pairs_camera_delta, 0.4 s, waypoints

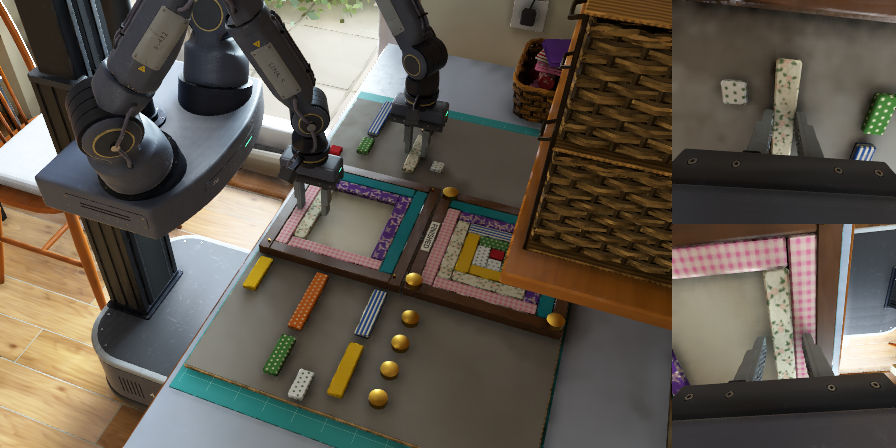R -44 -37 1361, 1 71 70, -93 -25 27, 40. L 174 -163 1504, 1 71 70, -93 -25 27, 24. Camera 1716, -1 -71 -70

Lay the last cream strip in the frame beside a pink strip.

R: position x=+14 y=+33 z=-92 | L: position x=-41 y=+0 z=-72 rotation rx=-0.3 ry=-16.8 rz=-17.1 grip=-24
